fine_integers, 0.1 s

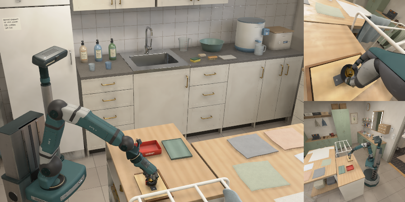R 557 154 55, -6 30 -95, 98 -17 -11, 20, tips 15 23 125, 15 71 125, 6 44 74. Base. Camera 1115 -1051 1104, -38 82 -42, 91 42 0
55699,15409,5528,-22065,-18254,-2080,1969,1487,2271,12474,1505,7083,12513,623,4397,7415,0,0,0

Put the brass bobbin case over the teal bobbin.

55615,16193,5519,-21935,-18404,-2049,2066,1452,2298,12474,1503,7246,12610,615,4400,7429,7,0,4
